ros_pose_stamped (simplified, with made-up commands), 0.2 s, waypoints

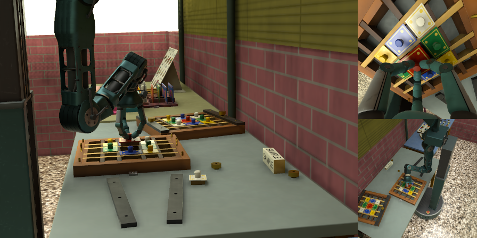R 213 221 82, 1 0 -100, 31 -95 0, 13, tips 0 -16 151, 13 7 150, -13 7 150. Base. Camera 104 -1409 438, 16 97 -19, 98 -17 -3
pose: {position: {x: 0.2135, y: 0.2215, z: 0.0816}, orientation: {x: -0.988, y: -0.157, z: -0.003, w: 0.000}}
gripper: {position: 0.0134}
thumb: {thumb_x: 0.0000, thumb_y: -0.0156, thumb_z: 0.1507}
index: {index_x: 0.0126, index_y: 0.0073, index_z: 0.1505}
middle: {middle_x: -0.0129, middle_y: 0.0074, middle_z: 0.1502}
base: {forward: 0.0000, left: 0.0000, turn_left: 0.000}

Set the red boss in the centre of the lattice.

pose: {position: {x: 0.2126, y: 0.2234, z: 0.0795}, orientation: {x: -0.987, y: -0.162, z: -0.002, w: 0.005}}
gripper: {position: 0.0000}
thumb: {thumb_x: 0.0000, thumb_y: -0.0092, thumb_z: 0.1479}
index: {index_x: 0.0043, index_y: 0.0032, index_z: 0.1457}
middle: {middle_x: -0.0055, middle_y: 0.0034, middle_z: 0.1456}
base: {forward: -0.0001, left: 0.0000, turn_left: 0.000}
